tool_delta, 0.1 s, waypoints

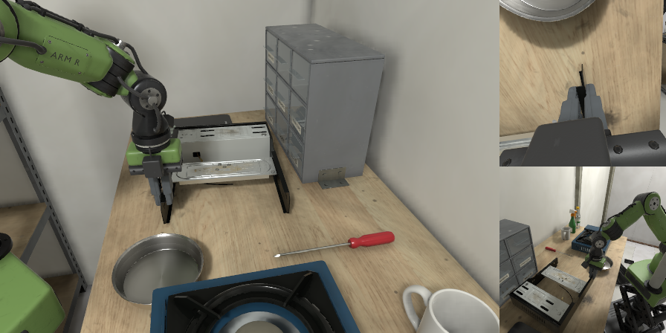R -187 414 542, 0 100 0, -99 0 -10, 10. Camera 1335, -1 54 84, 100 2 0

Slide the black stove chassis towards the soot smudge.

R512514500500500500490
